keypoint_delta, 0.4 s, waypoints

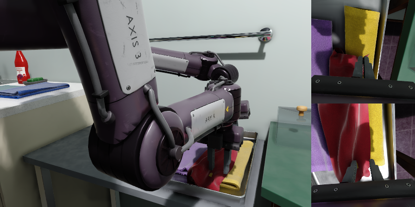R 160 333 573, 2 100 6, 84 1 -54, 30. L 246 307 705, 18 98 -3, 86 -17 -48, 2. Base. Camera 1104, -1 25 97, 100 4 0

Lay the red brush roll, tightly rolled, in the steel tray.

R498517501501499502501499502 L500500500504499498496501502 B500500500
